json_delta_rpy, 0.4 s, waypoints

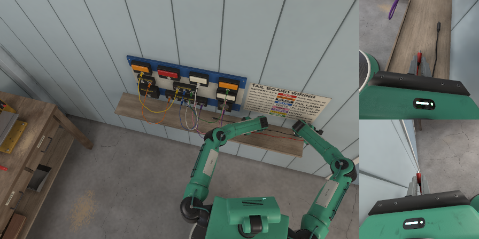R 729 -372 45, 3 -71 -70, -100 -2 -2, 11. L 702 141 21, -4 72 -70, 100 6 0, 11. Base. Camera -97 142 1713, 41 20 -89, 28 -96 -8

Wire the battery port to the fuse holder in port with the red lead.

{"right": {"position": {"x": -103.0, "y": 48.1, "z": 83.4}, "rotation": {"roll": 4.8, "pitch": -7.1, "yaw": 18.4}, "grip": 0.00}, "left": {"position": {"x": -103.2, "y": -26.0, "z": 103.6}, "rotation": {"roll": -3.4, "pitch": -4.1, "yaw": -19.7}, "grip": 0.00}, "base": {"forward": 0.0, "left": -0.1, "turn_left": 0.0}}
